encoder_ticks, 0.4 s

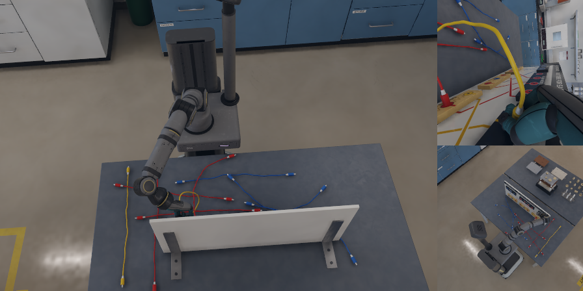R joints 7 43 -23 57 63 84 -144, 615 -46 229, 55 9 -83, -18 98 -2, 0, tips 26 51 82, 17 34 89, 5 39 52. Torso joints 574. Base. Camera 1160 81 1574, -54 0 -84, 6 100 -3
2126,2541,1790,2700,2770,3006,406,0,26,51,82,17,34,89,5,39,52,574,0,0,2048

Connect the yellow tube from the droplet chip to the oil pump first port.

2111,2504,1783,2758,2768,2974,411,0,26,49,82,17,35,89,6,38,53,574,0,0,2048
